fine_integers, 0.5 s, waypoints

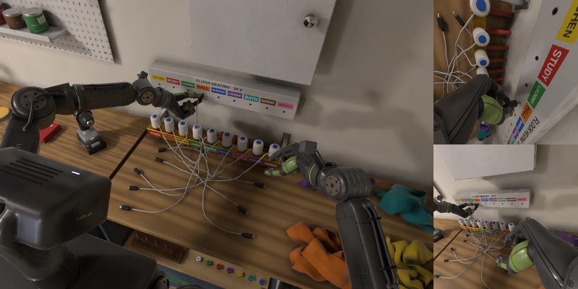R 437 -280 311, 1 72 -69, 100 0 2, 15, tips 15 26 124, 15 68 126, 6 43 75, -10 40 66, -22 39 60. L 713 35 243, 71 -70 -2, -6 -9 99, 2, tips 17 -35 124, 16 -58 125, 6 -45 62, -10 -43 56, -22 -42 51. Base. Camera -59 -299 875, 66 22 -72, 33 -94 1
43707,-27996,31069,-17437,-17592,-7594,1524,1504,2560,12401,1490,6828,12569,630,4338,7461,-972,4014,6633,-2150,3927,5995,71266,3535,24261,15429,5479,6989,155,1702,-3491,12389,1587,-5767,12505,644,-4526,6241,-998,-4336,5582,-2190,-4158,5077,0,0,0

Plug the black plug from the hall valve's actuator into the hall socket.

43736,-28032,31035,-17436,-17586,-7589,1527,1515,2535,12405,1538,6798,12490,644,4347,7382,-974,4026,6630,-2135,3927,6004,71683,3299,24501,15419,5486,6999,0,1857,-5706,11488,1989,-3557,11501,639,-4530,6235,-1010,-4362,5569,-2121,-4079,5137,10,-4,-3
